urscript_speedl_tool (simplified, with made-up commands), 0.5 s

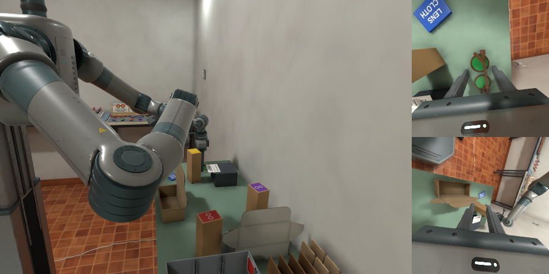R -106 318 862, -19 71 68, -19 -70 68, 36. L -15 605 1297, 0 100 0, -17 0 99, 70. Base. Camera 619, 1 31 95, 100 -3 0

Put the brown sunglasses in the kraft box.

right: speedl(in_tool([0.000, 0.000, 0.000, 0.00, 0.00, 0.00]), a=5)
right: rq_move(184)
left: speedl(in_tool([0.001, 0.000, -0.001, 0.00, 0.00, 0.00]), a=5)
left: rq_move(120)
set_base([0.000, 0.000, 0.000])
